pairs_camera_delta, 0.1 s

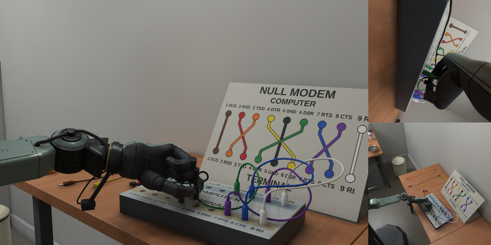R 29 133 706, 83 36 -43, 51 -17 84, 0, tips 22 44 129, 25 67 132, 8 55 76, -14 52 67. Base. Camera 326, 0 -99 -17

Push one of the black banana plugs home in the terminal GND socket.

position x=+0 y=+4 z=+1 thumb thumb_x=+2 thumb_y=+9 thumb_z=-5 index index_x=+2 index_y=-10 index_z=-6 middle middle_x=+0 middle_y=+0 middle_z=+0 | base forward=+0 left=+0 turn_left=+0.0
